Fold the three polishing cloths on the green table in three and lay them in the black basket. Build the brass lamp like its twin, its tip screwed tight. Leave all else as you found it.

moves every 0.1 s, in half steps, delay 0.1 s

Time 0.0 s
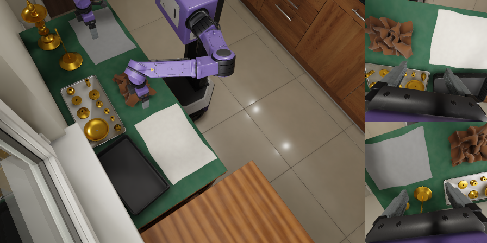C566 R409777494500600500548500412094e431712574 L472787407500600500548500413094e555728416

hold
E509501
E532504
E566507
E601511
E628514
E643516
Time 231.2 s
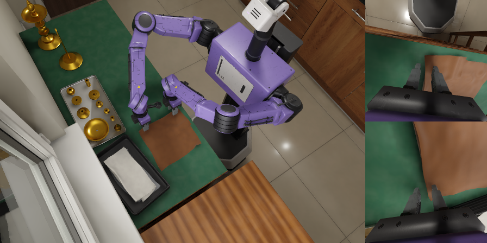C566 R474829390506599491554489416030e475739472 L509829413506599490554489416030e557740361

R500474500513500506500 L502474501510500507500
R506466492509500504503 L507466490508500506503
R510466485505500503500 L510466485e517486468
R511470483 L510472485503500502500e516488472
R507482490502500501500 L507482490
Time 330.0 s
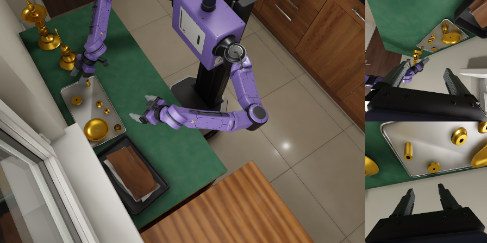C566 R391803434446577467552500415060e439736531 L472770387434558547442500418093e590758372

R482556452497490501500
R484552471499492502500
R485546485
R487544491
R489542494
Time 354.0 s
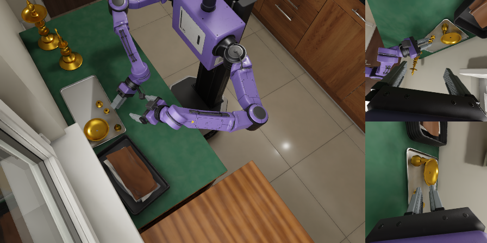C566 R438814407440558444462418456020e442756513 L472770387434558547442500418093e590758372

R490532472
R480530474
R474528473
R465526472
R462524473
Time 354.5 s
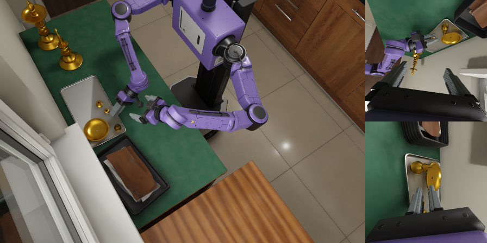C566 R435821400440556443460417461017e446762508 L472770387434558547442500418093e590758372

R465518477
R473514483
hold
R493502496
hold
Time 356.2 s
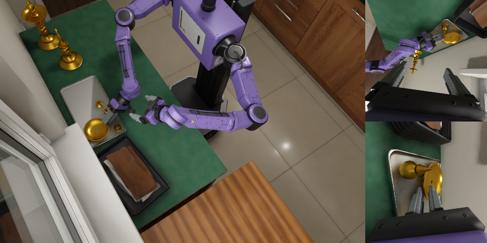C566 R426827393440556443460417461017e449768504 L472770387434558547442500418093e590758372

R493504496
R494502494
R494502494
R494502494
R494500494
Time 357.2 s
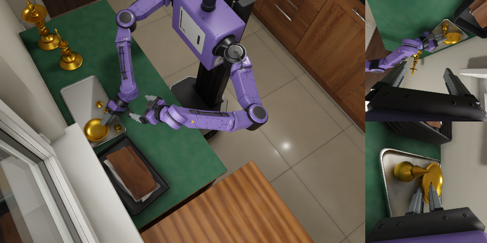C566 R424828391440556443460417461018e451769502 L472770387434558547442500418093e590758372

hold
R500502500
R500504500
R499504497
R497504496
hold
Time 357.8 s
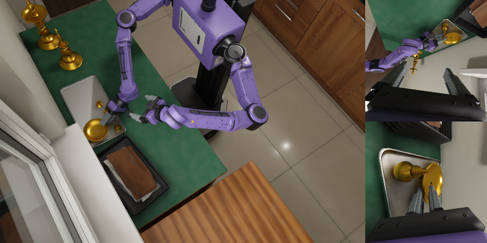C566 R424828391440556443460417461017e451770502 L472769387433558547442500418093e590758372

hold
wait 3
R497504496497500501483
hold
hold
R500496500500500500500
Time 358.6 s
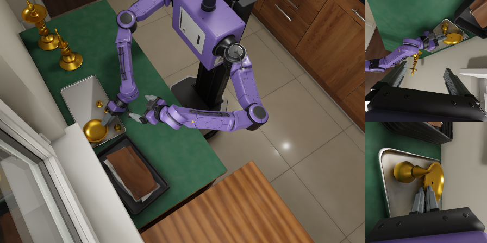C566 R424829391440556442459417462007e452770501 L472770387434558547442500418093e590758372

hold
hold
hold
hold
hold
R499494502
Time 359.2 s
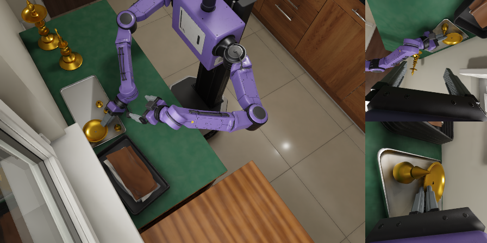C566 R424829390441557443459418461007e452770501 L472770387434558547442500418093e590758372

R501492503
hold
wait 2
R500494500
R500492500
R502488501
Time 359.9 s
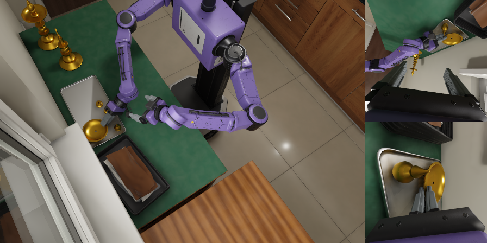C566 R424828391441557443459418461007e451770501 L472770387434558547442500418093e590758372

R502486501
R501486503
R503484504498500504500
R503484504
R504484502
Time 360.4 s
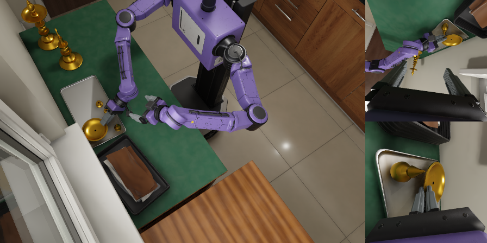C566 R424826391440556443459417461007e451769502 L472770387434558547442500418093e590758372

R502488501496500503500
R502490501
hold
hold
hold
hold
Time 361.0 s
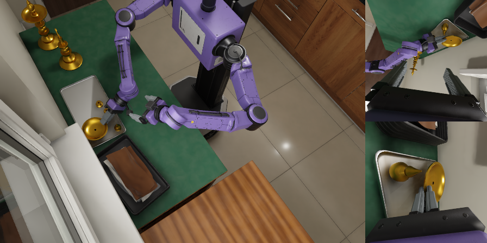C566 R424824391440556442460417462007e450767502 L472770387434558547442500418093e590758372

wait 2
R502488501
R503480504e496498500
R503468506499502502500e493490505
R504460509
R502454513
R501454514
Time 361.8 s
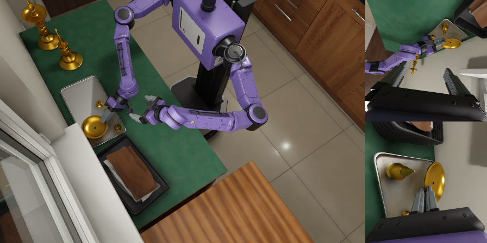C566 R425819392440556443459417462007e449766503 L472770387434558547442500418093e590758372

R500452516499502502500
R500450516
R499446520499504502500
R499444524499506502500
R494440533499508502500
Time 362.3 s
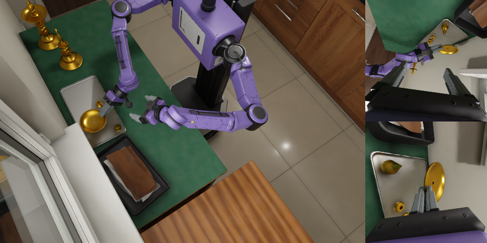C566 R425809396439556444458417462007e446759507 L472770387434558547442500418093e590758372

R491434538499508502500
R486430547497508501500
R484428551497510501500
R481426558499510502500e480458550
R478426563499510502500e482462551
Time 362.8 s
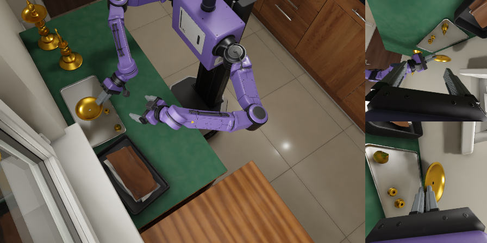C566 R422795405436556448456417465007e442750514 L472770387434558547442500418093e590758372

R476428567499510502500
R474430570499510502500
R473432572500510500500
R471436571500510500500
R470444570499510502500
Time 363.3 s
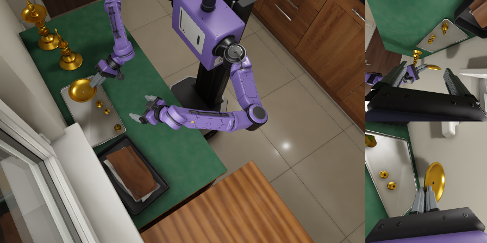C566 R417781420433557454453418468007e439741526 L472770387434558547442500418093e589758372

R468450569499510502500
R468458569499510502500
R467462571499510502500
R465464574499510502500e497494562
R461466577499510502500
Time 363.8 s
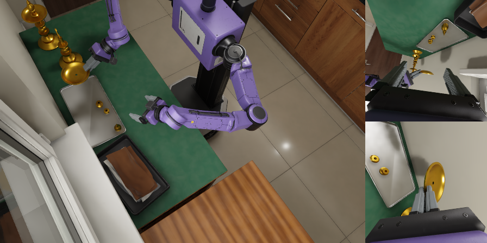C566 R410771435430558459450418471007e437736539 L472770387434558547442500418093e589758372

R460466579499510502500
R460468580498512504500
R459470582498512504500
R459472582499512502500
R460476580499510502500
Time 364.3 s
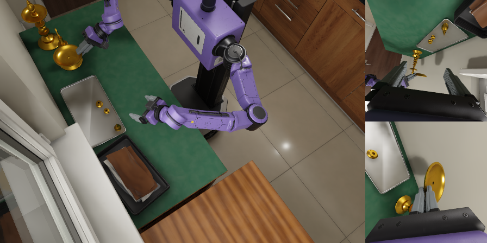C566 R401765452426557464448418475007e438735554 L472770387434558547442500418093e589758372

R459478578499510502500
R461484574499510502500
R462486571499510502500
R467492566499510502500
R467496562
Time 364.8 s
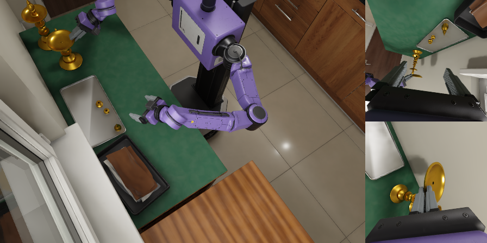C566 R393762469424558470446418479007e441736568 L472770387434558547442500418093e589758372

R468498560499506502500
R469500558e512524541
R470500557500506504500
R473502551500504504500
R476502546500504504500
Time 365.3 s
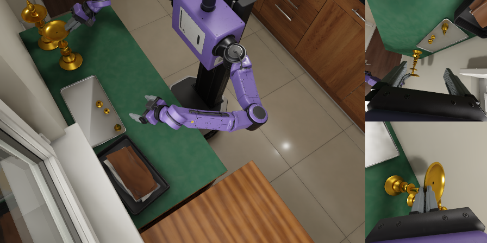C566 R385762482423558473445418482007e443740578 L472770387434558547442500418093e589758372

R479504539499504502500
R486504531
R490502524
R494502515501502503500
R497500510
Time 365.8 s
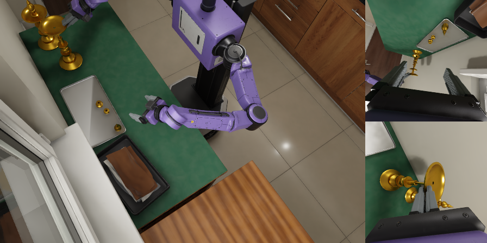C566 R381764489422558474445418483007e446743583 L472770387434558547442500418093e590758372

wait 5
R502496501
R502498501
R502500501
R502502501
R502504501
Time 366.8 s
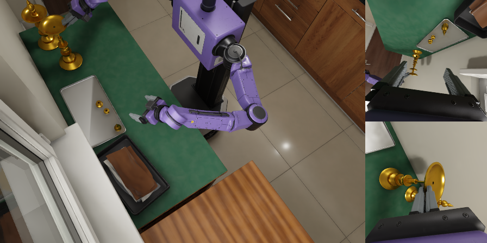C566 R381765490422558475445418483007e446743584 L472770387434558547442500418093e590758372

R502506501
R502506501
R502506501
R502506501
R502506501
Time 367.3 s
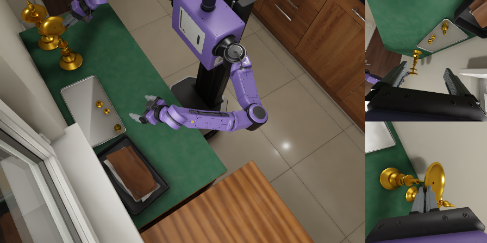C566 R381767490422558476445418483007e446744584 L472770387434558547442500418093e590758372

R502508501
R503508499
R503508499
hold
hold
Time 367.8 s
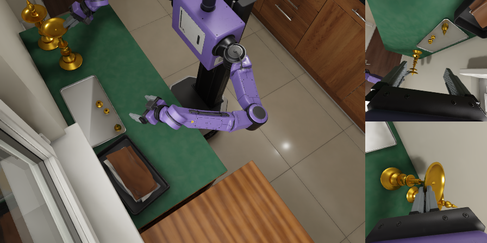C566 R381769490422558475445418483007e446744584 L472770387434558547442500418093e590758372

hold
R502502501
R502508501
R502516501
R502518501
R502522501
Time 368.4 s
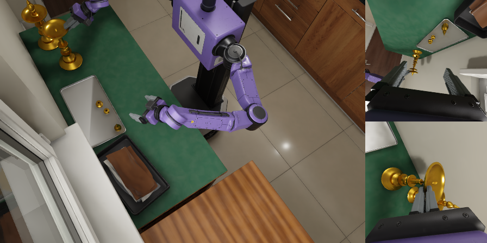C566 R381771490422558476445418483007e446745584 L472770387434558547442500418093e590758372

R502522501
R502524501
R500524500
R500524500
R503522499
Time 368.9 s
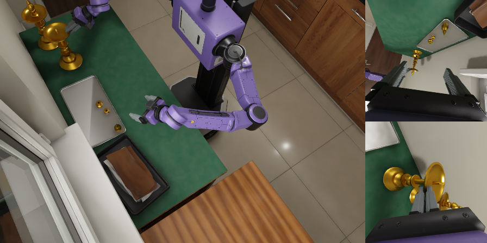C566 R381777490422557476445418483007e446746585 L472770387434558547442500418093e590758372

R503518499
R502512501
hold
hold
R502498501
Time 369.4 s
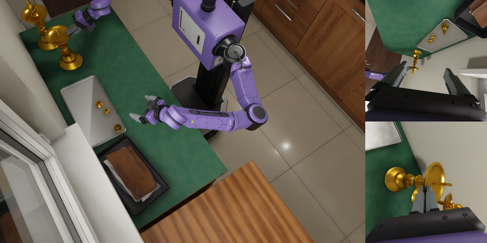C566 R381781490422557475445418483007e446747585 L472770387434558547442500418093e590758372

hold
hold
hold
hold
R500498500
hold
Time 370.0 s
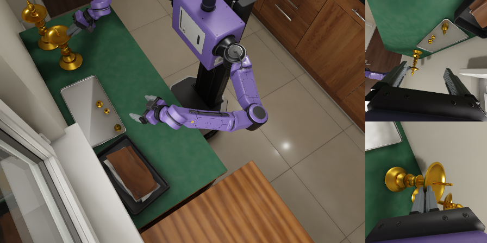C566 R381782490422557475445418483007e446747585 L472770387434558547442500418093e590758372

hold
R500500500500500500517
hold
hold
hold
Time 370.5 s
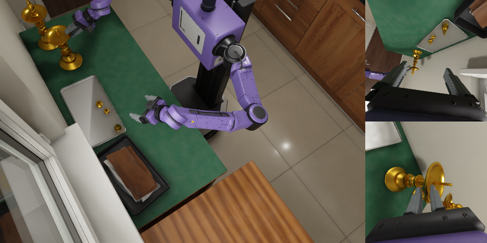C566 R381782490422557475445418483024e446747585 L472770387434558547442500418093e590758372

hold
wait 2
R511492506
R522482509
R535472514
R543470514500498500503
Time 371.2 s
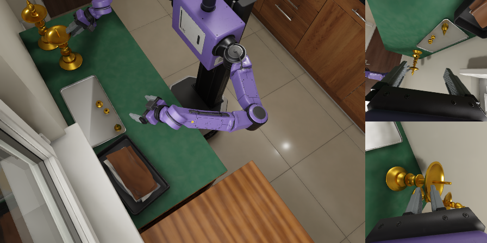C566 R383780491422557475445418483024e447747586 L472770387434558547442500418093e590758372

R537476506506492501500
R529486497512486504500
R521498486520478506500
R521506477523472508504
R523510469527468510500
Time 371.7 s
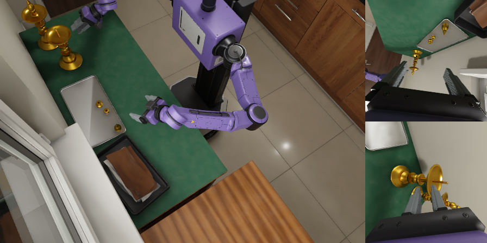C566 R390776491423557472450418472031e449747589 L472770387434558547442500418093e590758372

R527514462527466510500
R531518458528464511500
R532520453528464511503e485498476
R533522450528464511500
R535524446527466510500
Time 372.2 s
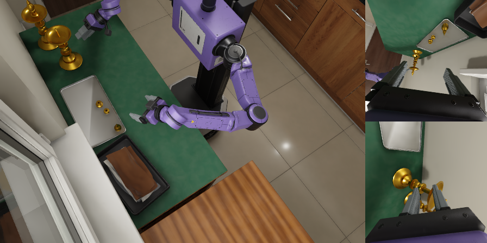C566 R396780482427558465467424443034e447746586 L472770387434558547442500418093e589758372

R536526445527466510500
R537528443527466510504
R537530443528464511500
R537530443529464509500
R535530442528464511500
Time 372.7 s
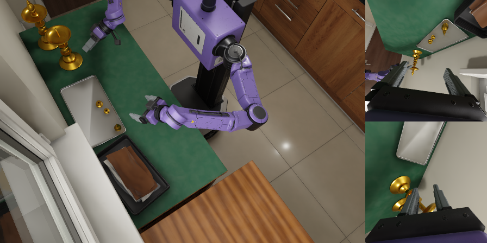C566 R404786470432561459490437423038e442743577 L472770387434558547442500418093e589758372

R535530444527466510500e483490448
R535532439527466510500e482494440
R535534435527466510500
R533536425527466510500
R532540418528464511500
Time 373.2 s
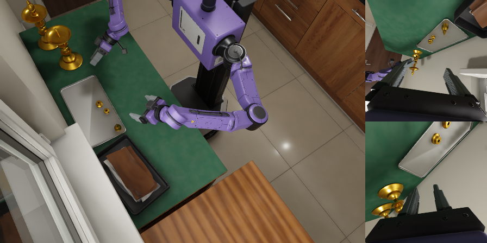C566 R412793456439565455516455412038e438741564 L472769387434558547442500418093e589758372

R531544412529464509500
R527548410528464511500
R525548411527466510500
R521550414527466510500e503512404
R515550420527466510500
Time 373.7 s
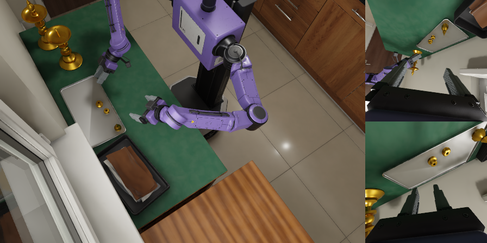C566 R418803437446571455542477412038e436739543 L472770387434558547442500418093e589758372

R510550430527464510500
R504546446527464510500
R497544458525468509500
R493542471517478507500
R488540480
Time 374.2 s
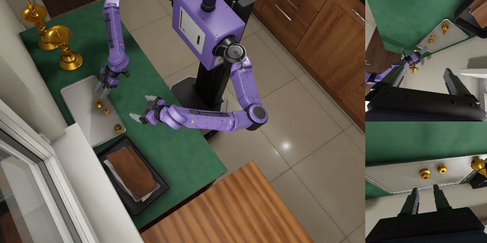C566 R419814423452576457565498424038e438741526 L472770387434558547442500418093e589758372

R485538485
R484538487500500500500
R487536486
R486534488
R487528491
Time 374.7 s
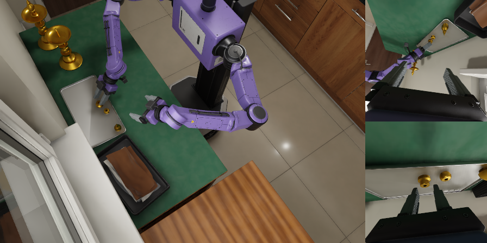C566 R416822420452577457567500425038e439746521 L472770387434558547442500418093e589758372

R491522495
R495512497
hold
hold
hold
hold
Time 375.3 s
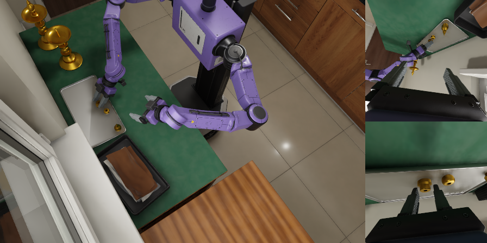C566 R414826419452577457567500425038e440749519 L472770387434558547442500418093e589758372

R500500500500500500477
hold
hold
hold
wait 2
R501488503
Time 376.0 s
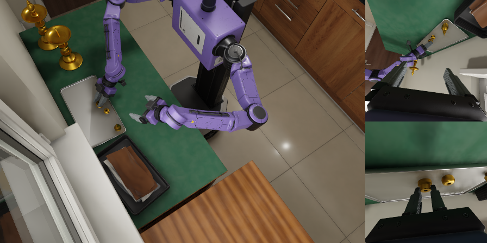C566 R414826419452577457567500425026e440750519 L472770387434558547442500418093e589758372

R501474503
R499456502e497482514
R499444502
R500434504
R499428506500502500500
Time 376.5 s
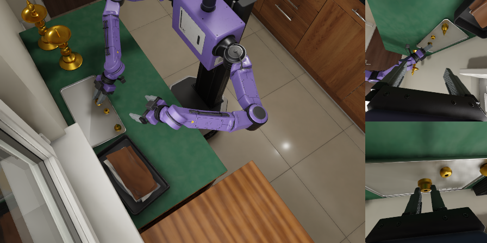C566 R414819419452577457567500426026e439747521 L472770387434558547442500418093e589758372

R493422512500504500500
R487416520500508500500
R477408535500510500500
R469402549500512500500
R460398563500512500500
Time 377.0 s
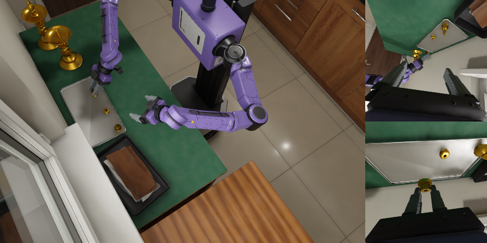C566 R412801423450577459563500423026e440737526 L472770387434558547442500418093e589758372

R454396570500512500500e499458570
R449398579500512500500e501464575
R444404584500512500500
R442412587502512501500
R442422587502512501500
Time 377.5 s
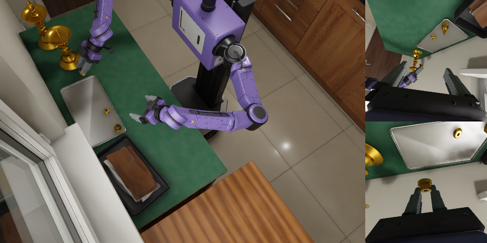C566 R401779440447577463556499417026e440728541 L472770387434558547442500418093e590758372

R442436587502512501500
R440448588500512500500
R431460595500514500500
R425464603500516500500
R419468606500518500500
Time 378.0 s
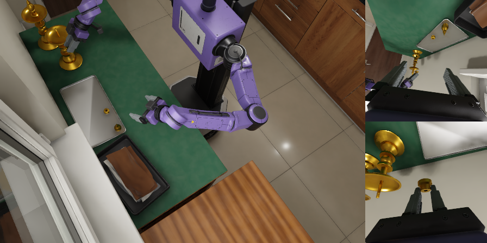C566 R388766459444577469549500413026e442724556 L472770387434558547442500418093e590758372

R419472606500518500500e508514554
R425478598500516500500e504516543
R433484587502516501500
R449492566502514501500
R466498547
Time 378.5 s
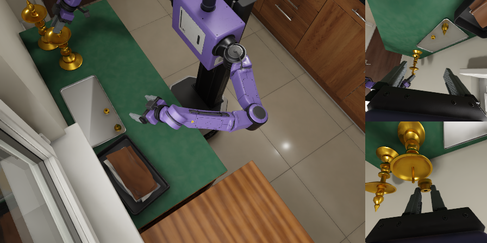C566 R371761481441577476537500407026e444727567 L472769387434558547442500418093e590758372

R481504526500506500500
R490504515
R496504507
hold
hold
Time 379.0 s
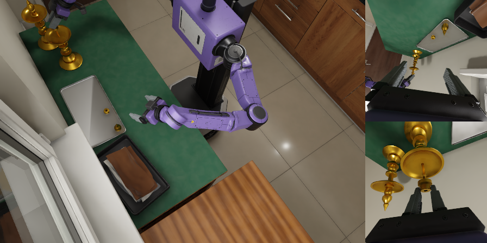C566 R368762486440577478534500406026e444728570 L472770387434558547442500418093e590758372

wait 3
R502502501
R503504499
R502506501
R502506501
R502508501
